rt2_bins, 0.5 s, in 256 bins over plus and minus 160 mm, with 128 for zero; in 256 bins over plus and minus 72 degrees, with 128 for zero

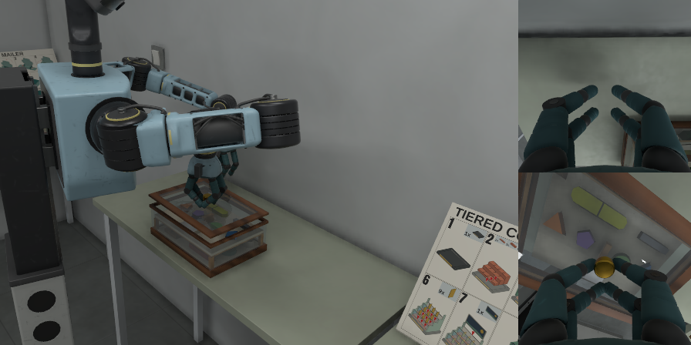R 314 -18 135, 0 0 -100, 70 -71 0, 17, tips 18 -17 129, 19 16 130, -19 5 126, -19 -5 125. L 484 239 90, 0 0 -100, 24 -97 0, 18, tips 19 17 131, 19 -17 131, -19 -16 131, -19 17 131. Base. Camera -111 -1037 704, 46 80 -40, 88 -48 4

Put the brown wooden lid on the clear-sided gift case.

0 129 130 118 129 126 128 250 128 128 128 128 128 128 128 128 128 128 128 128 128 128 128 128 128 128 215 128 128 128 128 128 128 128 128 128 128 128 128 128 128 128
